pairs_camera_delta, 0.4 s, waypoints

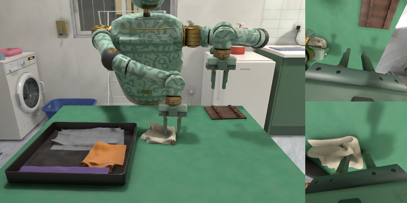R 79 130 962, -3 99 12, 100 4 -7, 41. L 275 -66 981, 1 93 36, 100 2 -7, 34. Base. Camera 479, -1 -93 -36

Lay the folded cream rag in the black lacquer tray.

R: position x=-3 y=+1 z=+1 rotation rx=+0.0 ry=+0.0 rz=+0.1 grip=-11 | L: position x=+0 y=+0 z=+0 | base forward=+0 left=+0 turn_left=+0.0
